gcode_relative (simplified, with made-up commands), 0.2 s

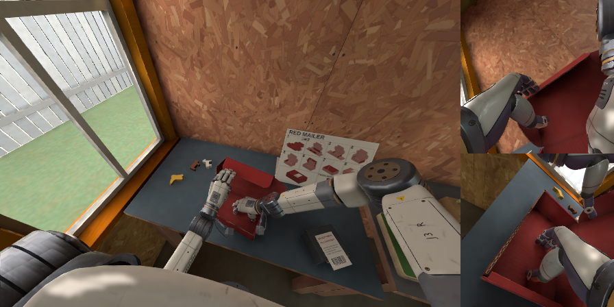R 427 43 17, 1 1 -100, 20 98 1, 67, tips 14 7 124, 21 87 126, 3 90 125, -12 87 122, -27 89 109. L 499 128 176, 91 -16 -39, -38 7 -92, 64, tips 15 -7 124, 21 -86 125, 4 -86 125, -12 -87 121, -27 -89 109. Camera 124 23 750, 67 20 -72, 28 -96 0

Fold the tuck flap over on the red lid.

T1 G91 G1 X-0.1 Y-0.1 Z0.0 A0.0 B0.0 C0.0 S63.4
T1 M100 (middle) -0.3 -1.1 -0.5
T2 G91 G1 X-15.5 Y2.2 Z15.9 A0.4 B3.0 C0.4 S62.8
